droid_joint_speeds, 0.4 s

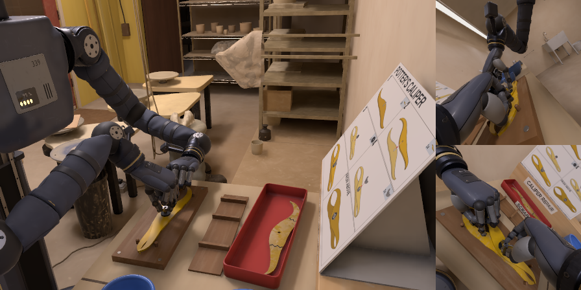R joints 43 18 -76 118 15 -90 62, 408 42 845, 0 0 -100, 94 35 0, 2, tips 16 34 124, 16 58 125, 7 45 62, -10 43 56, -22 42 50. L joints 2 38 -21 99 118 -63 -90, 389 104 828, 6 -69 -72, -6 72 -70, 0, tips 21 -44 80, 17 -48 124, 6 -43 75, -10 -40 67, -22 -39 60. Torso joints 697. Camera 811 -613 1340, -33 85 -40, 94 35 -4

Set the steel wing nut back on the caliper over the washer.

[-0.01, 0.00, -0.01, -0.01, -0.01, 0.01, 0.00, 0.95, -0.002, -0.031, 0.008, -0.003, 0.028, 0.010, 0.000, 0.000, 0.000, 0.000, 0.000, 0.000, 0.000, 0.000, 0.000, 0.00, 0.00, 0.00, 0.00, 0.00, 0.00, 0.00, 1.00, 0.000, 0.000, 0.000, 0.000, 0.000, 0.000, 0.000, 0.000, 0.000, 0.000, 0.000, 0.000, 0.000, 0.000, 0.000, 0.000]
